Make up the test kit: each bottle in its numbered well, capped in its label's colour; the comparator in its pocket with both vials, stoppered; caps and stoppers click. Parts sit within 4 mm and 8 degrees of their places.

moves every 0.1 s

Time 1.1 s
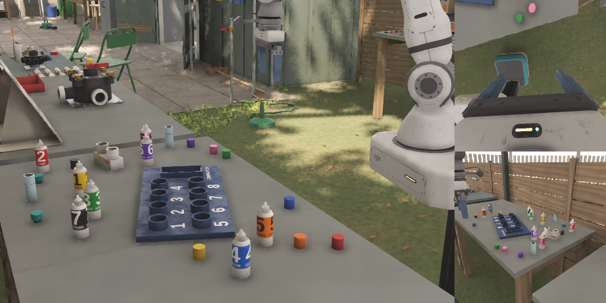C519 R529583655500600501472499596110e603480618

hold
B503500501
B510500503
B520500506
B529500509
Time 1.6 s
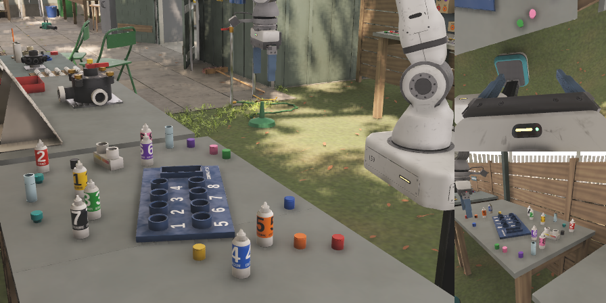C519 R523583654499600500472499596110e599480617

B537501514
B543501517
B548501519
B550501519
B550501520
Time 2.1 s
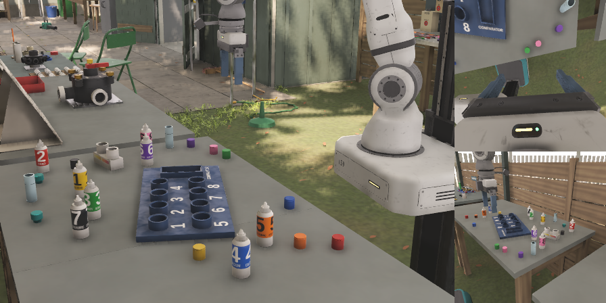C519 R499583642500600500468499595110e577480609

B546502519
B541502517
B533502513
B524503508
B514503503
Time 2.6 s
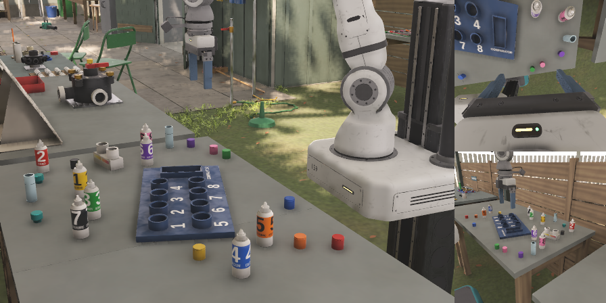C519 R481583631500600501464499593110e558480602

hold
hold
hold
hold
R494504503500501500460 B500500500
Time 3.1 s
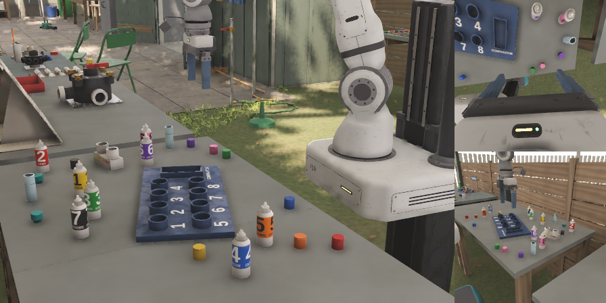C519 R480583631500600500464499593110e557480601

R487509507500502500460
R475517513500504500460
R465524517500505500460
R459529521500507500460
R456531522500509500463
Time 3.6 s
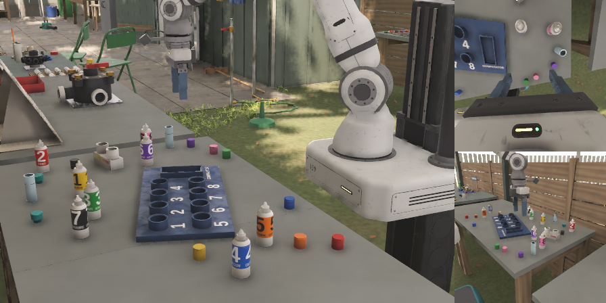C519 R464594639500600500473500596075e541487608

R456531523500510500500
R456530523500510500500
R457529522500509501500
R460527520500508501500
R470520515
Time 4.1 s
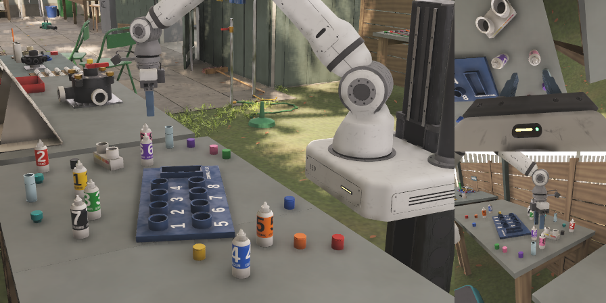C519 R445608649500600500487500599052e520504618

R481513510501502500500
R491505504501501501500
hold
R500499500
R501499500500500500500
hold
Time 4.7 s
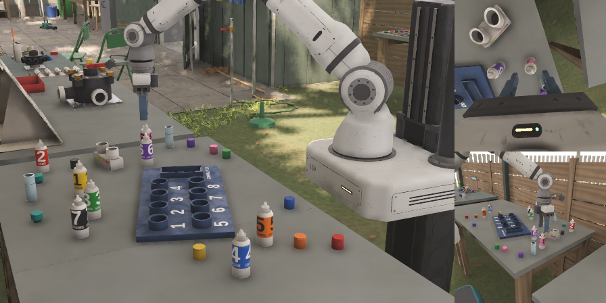C519 R440611652500600500489500599052e515508620

R500501500
R500505500
R501512501
R501524501
R501533501
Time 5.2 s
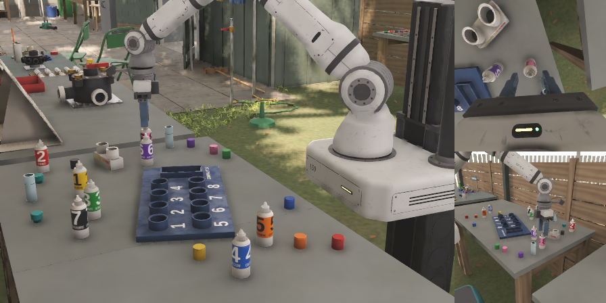C519 R440618652500600500489500599052e514510620

R501534500
R501528500500500500476
R500517500
R500510500
hold
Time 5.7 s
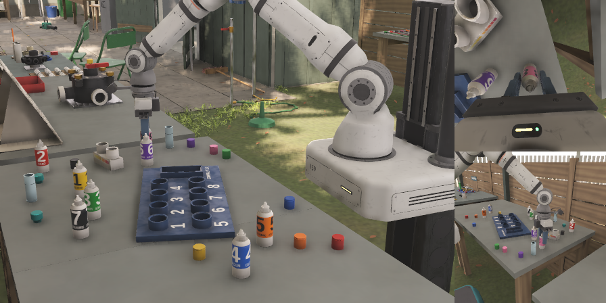C519 R440629652500600500489500599035e510516622

hold
hold
R500498500
R500493500500500500496
R500484500
R502470497
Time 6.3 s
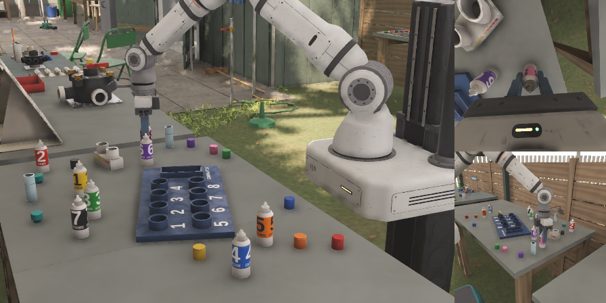C519 R440626652500600500489500599031e511514622

R504459493
R509454484
R514457474
R519466464
R523476458
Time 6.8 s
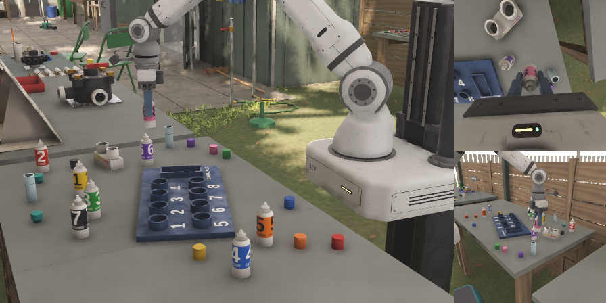C519 R445606642500600501489499599031e521501614

R525487454
R526495452
R526502451
R526506452
R525508452
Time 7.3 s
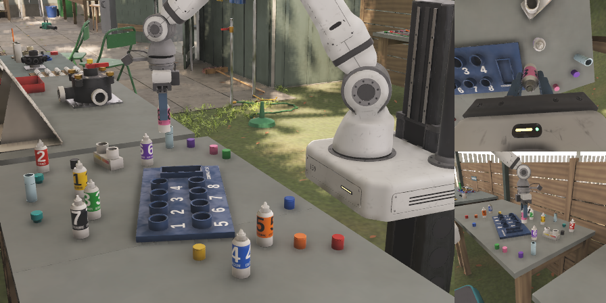C519 R459604618500600501489499599031e533490602

R525509452
R526509452
R526509452
R526511452
R525513453
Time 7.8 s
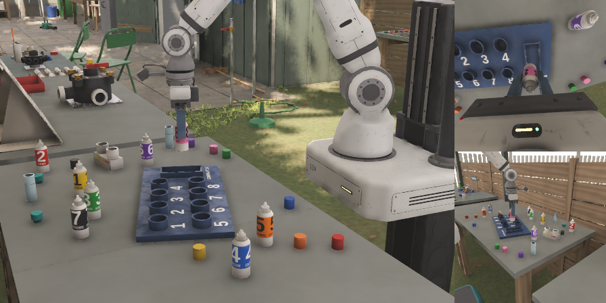C519 R472609593500600501489499599031e540486592

R523516457
R520517462
R513517474
R507514486
R503509496
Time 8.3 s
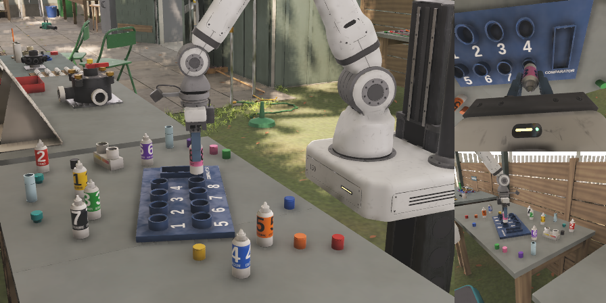C519 R481617576500600500489500599031e539487585

hold
R500500500
hold
hold
R500504500
R499509499
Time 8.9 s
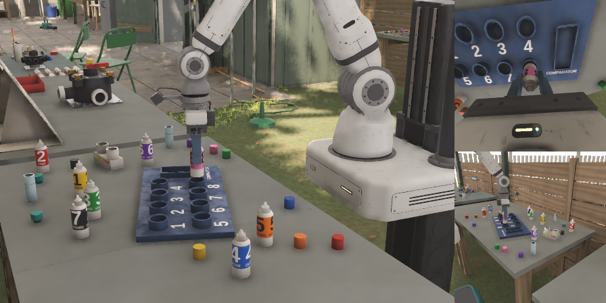C519 R481618576500600500489500599031e538487585

R499512499
R499512499
R501512500
R500511500
R500507500
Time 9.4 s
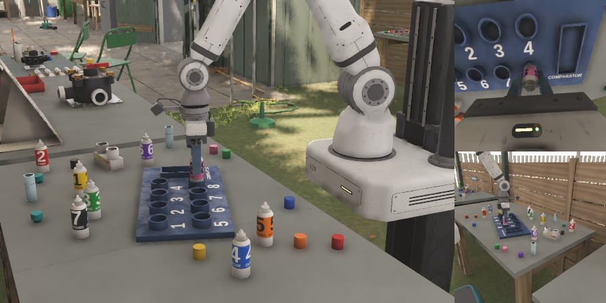C519 R480625576500600500489500599031e533490584

hold
hold
R500500500500500500513
hold
hold
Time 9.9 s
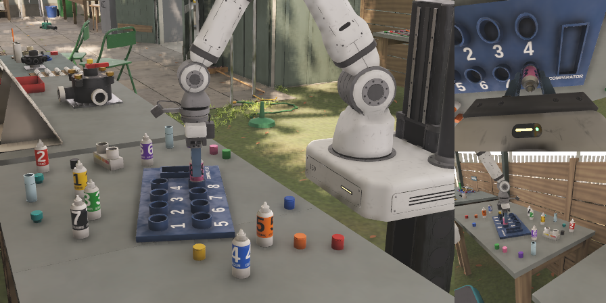C519 R480626576500600500489500599037e533490584

hold
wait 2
R500498500
R500492500
R500484500
R501471500
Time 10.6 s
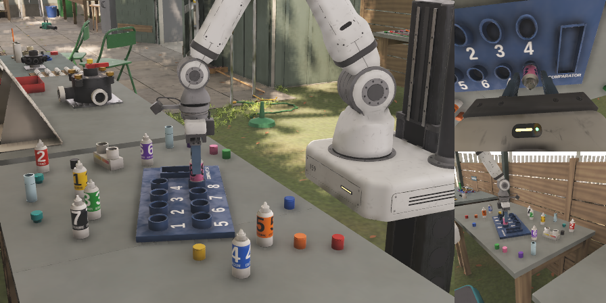C519 R480622576500600500489500599044e535489584

R500462501500500500508
R497463505
R491472512
R482484525
R474493536
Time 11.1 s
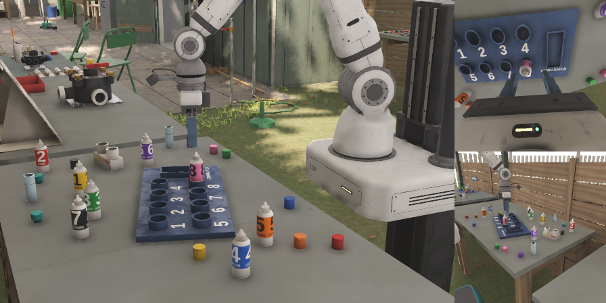C519 R477607581500600500489500599052e544484587

R469500543
R467502545
R467504546
R467505546
R468506545
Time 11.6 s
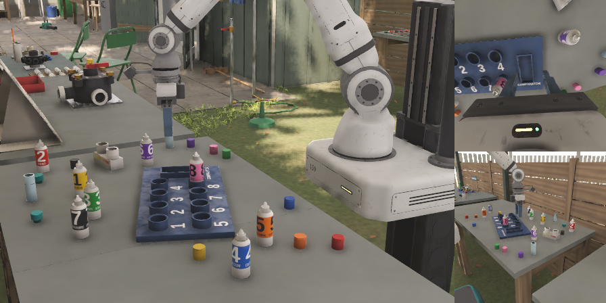C519 R460608604500600500489500599052e532491596

R468506545
R469506543
R471506540
R479504529
R487502518
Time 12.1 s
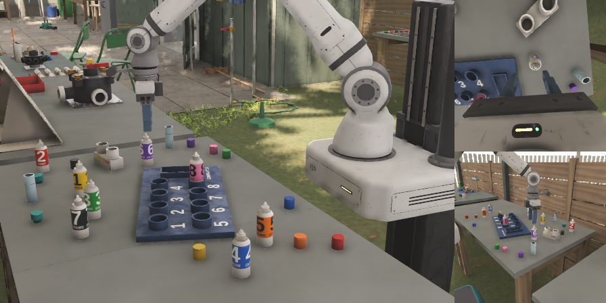C519 R445611624501600500489500599052e520500606

R494501508
hold
hold
hold
hold
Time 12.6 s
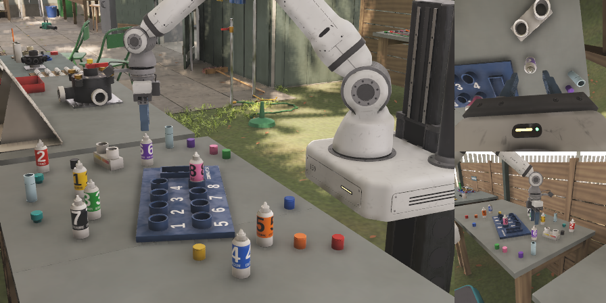C519 R444611626500600500489500599052e519501607

hold
R500505500
R500512500
R500524500
R500532500
R500533500
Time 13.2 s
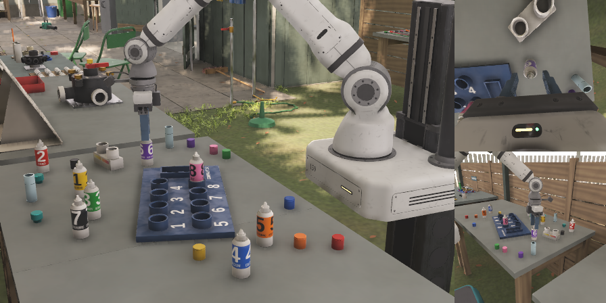C519 R444618626500600500489500599052e515505608

R500527500500500500476
R500518500
R501510500
R500503500
hold
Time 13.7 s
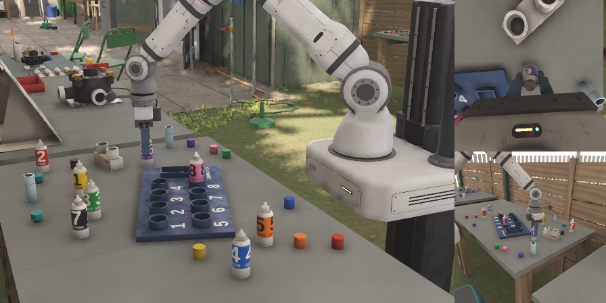C519 R444629626500600500489500599031e512509609

R500500500
R500499500
R500493500500500500496
R502484497
R508476484
R515473468
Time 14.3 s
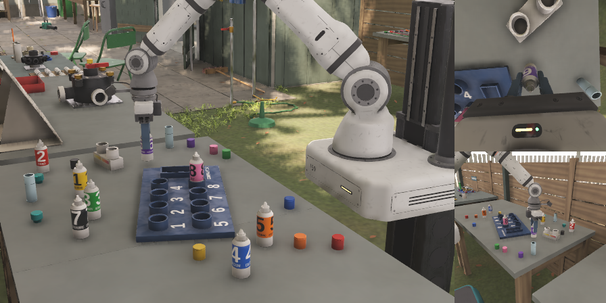C519 R445623624500600500489500599031e515505607

R520477456
R523483451
R525490448
R525493447
R525495447
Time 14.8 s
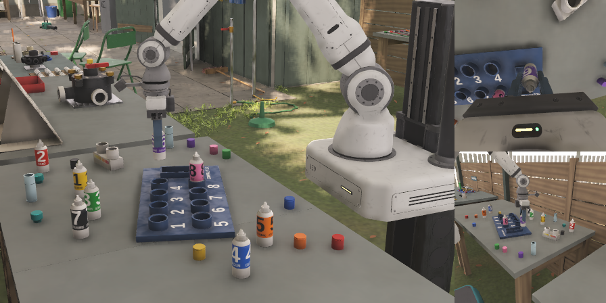C519 R457615599500600501489499599031e526494594

R525496448
R525496447
R525496447
R525497447
R524497447
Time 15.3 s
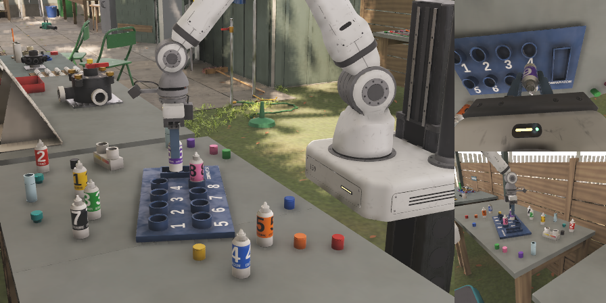C519 R470614572500600500489500599031e535489583

R524498447
R525499447
R524503450
R521508455
R514511468
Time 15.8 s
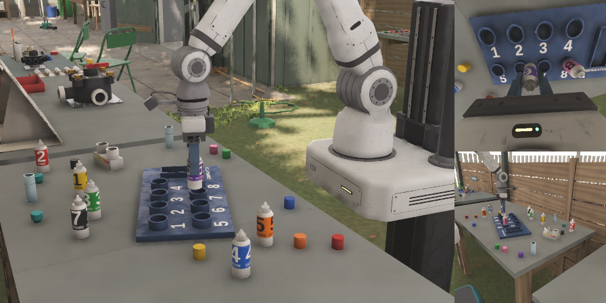C519 R482615546500600500489500599031e540488572

R508512482
R503508493
hold
hold
hold
hold
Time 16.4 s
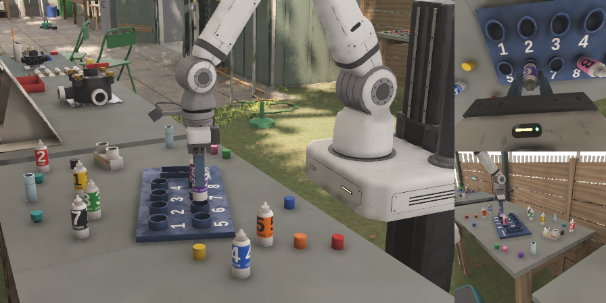C519 R484618541500600500489500599031e539489569

R500504501
R500509501
R500513501
R500513500
R500512500500501501500
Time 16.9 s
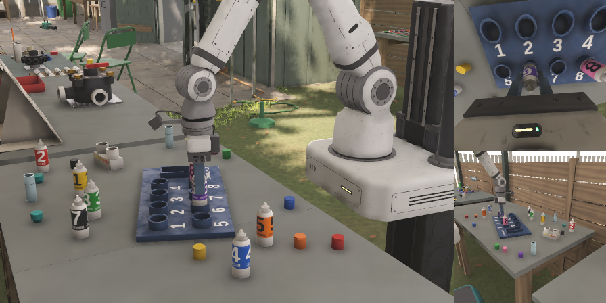C519 R484623541500600500489500599031e536491567

R500510500
R500506500
hold
hold
R500500500500500500513
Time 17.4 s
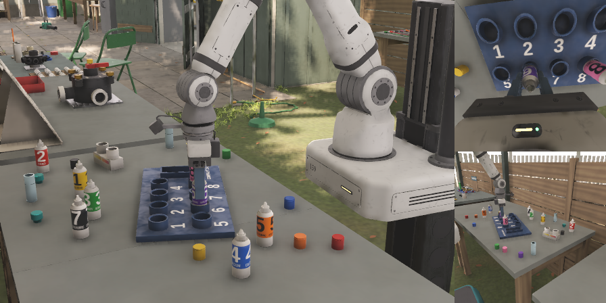C519 R484625541500600500490500600031e535492567

hold
hold
hold
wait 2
R500495500
R500488500
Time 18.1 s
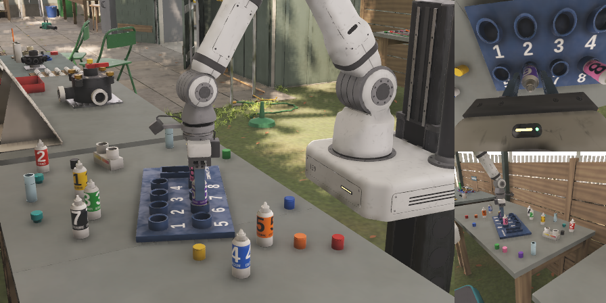C519 R484625541500600500490500599044e535492567

R501475500500500500508
R501461500
R507456494
R517462484
R528476472
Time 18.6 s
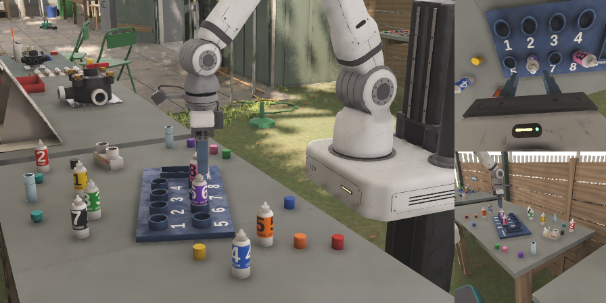C519 R487607538499600500490500600052e547485571

R536491464
R541503461
R542509460
R540512461
R539513463
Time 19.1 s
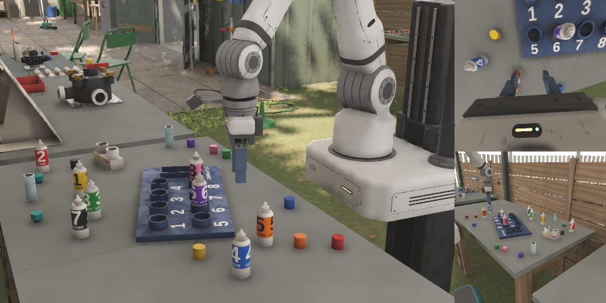C519 R507608519499600500490500600052e556484565

R532512469
R523508478
R513504488
R505502495
hold
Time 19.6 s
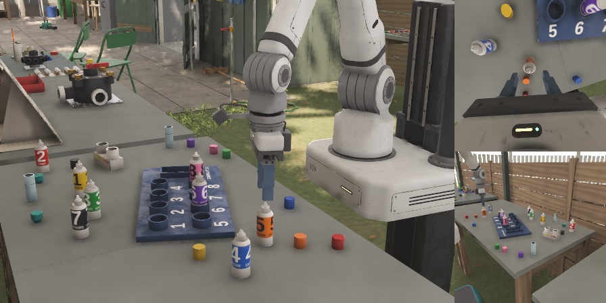C519 R518611509499600500490500599052e558485559

hold
hold
R500505500
R500512499501499500500
R500524498
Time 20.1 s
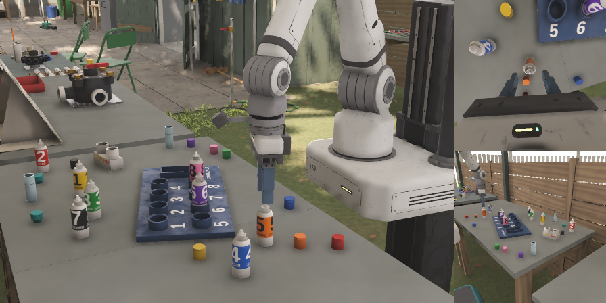C519 R518614509500600500490500599052e557486558

R499532498500500500500
R499533500
R500528500500500500476
R501518500
R500510500
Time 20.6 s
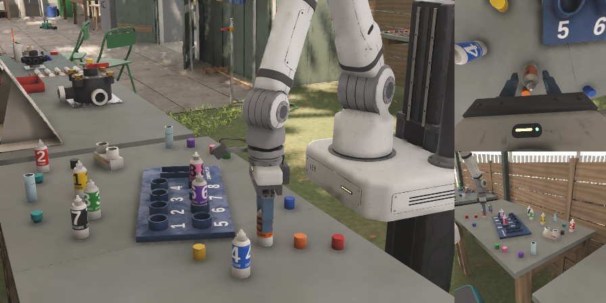C519 R518628508500600501489499599052e550492549

hold
hold
hold
R501499500
R500494500
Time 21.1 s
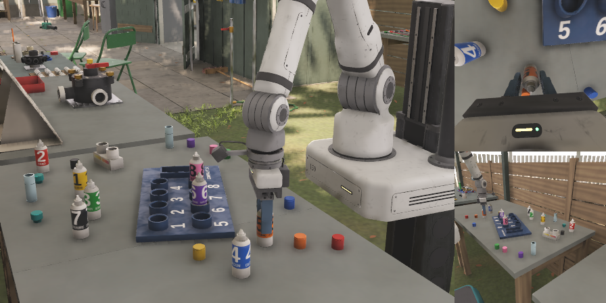C519 R517629508500600500489500599035e549492548

R498488501
R490479505
R480474510
R469475515500500500497
R461480519500500500497
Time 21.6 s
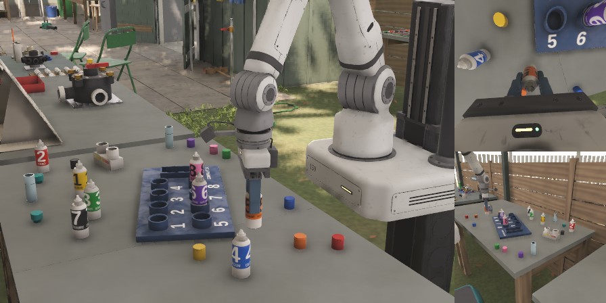C519 R510619512500600500489500599031e550489556

R457485521500500500497
R456489521500500500497
R459496520500500500497
R464503518500500500497
R477509512500500500497
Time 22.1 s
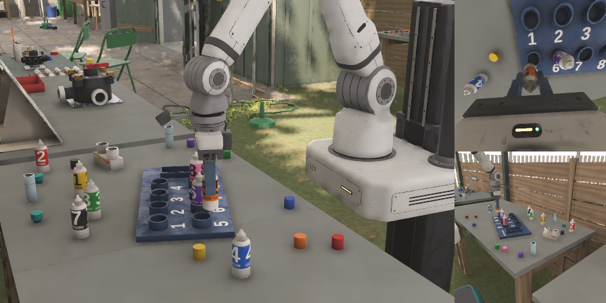C519 R489615522500600500489500599031e542490561

R489510505500500500497
R498507501501500501497
R500503500501500501497
R500500500500500501497
R500499500500500500497
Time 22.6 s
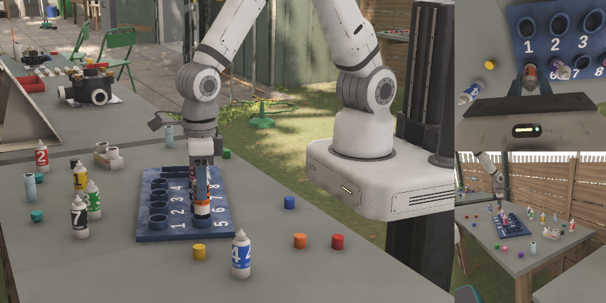C519 R486618523500600500489500599031e539492560

R500499500500500500497
R500500500500500500497
R500504500500500500497
R499508499500500500497
R499512499500500500497
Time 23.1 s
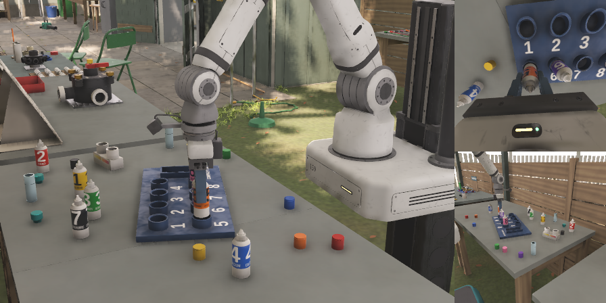C519 R485620523500600500489500599031e538493559

R500513500500500500497
R501512500
R500510500
R500507500
hold
